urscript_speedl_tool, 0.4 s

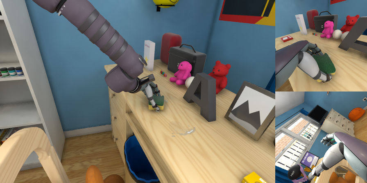R -230 151 -74, 89 -15 43, 43 -1 -90, 114, tips 15 -24 137, 21 109 141, 4 109 141, -13 110 136, -28 111 118. L 96 365 571, 56 83 5, -15 16 -98, 71, tips 18 4 140, 21 -82 141, 4 -82 141, -12 -88 136, -28 -77 121. Camera 1146, 1 49 87, 100 -2 0

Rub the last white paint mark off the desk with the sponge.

speedl(in_tool([0.000, 0.000, 0.000, 0.00, 0.00, 0.00]), a=5) # right
rq_move(0) # right
set_thumb([0.000, 0.000, 0.000]) # right
set_index([0.000, 0.000, 0.000]) # right
set_middle([0.000, 0.000, 0.000]) # right
set_ring([0.000, 0.000, 0.000]) # right
set_little([0.000, 0.000, 0.000]) # right
speedl(in_tool([-0.001, 0.000, -0.001, 0.00, 0.00, 0.00]), a=5) # left
rq_move(129) # left
set_thumb([0.000, 0.000, 0.000]) # left
set_index([0.000, 0.000, 0.000]) # left
set_middle([0.000, 0.000, 0.000]) # left
set_ring([0.000, 0.000, 0.000]) # left
set_little([0.000, 0.000, 0.000]) # left
